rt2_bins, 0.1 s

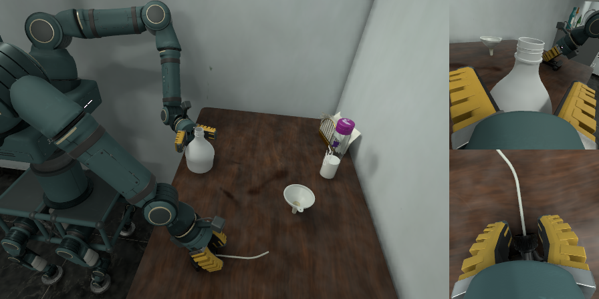R 730 -360 33, 62 0 -79, -1 -100 0, 37. L 617 -31 97, 66 -75 3, -75 -66 0, 87. Camera 774 -708 642, -8 77 -64, 99 14 4

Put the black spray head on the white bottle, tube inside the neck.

0 129 128 125 128 128 128 153 129 127 128 128 128 128 1
